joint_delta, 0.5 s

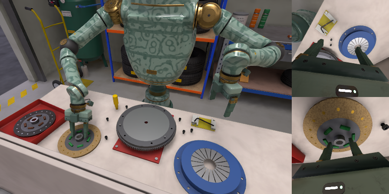R joints 59 41 -84 84 62 -60 60, 544 -233 36, 40 7 -91, -21 98 -1, 52. L joints 21 67 -19 128 118 -128 28, 338 353 209, 0 0 -100, 87 49 0, 102. Torso joints 401. Base. Camera 922 239 642, -75 -27 -60, -33 94 -1

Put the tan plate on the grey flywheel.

R491491499481491515491500 B500500500
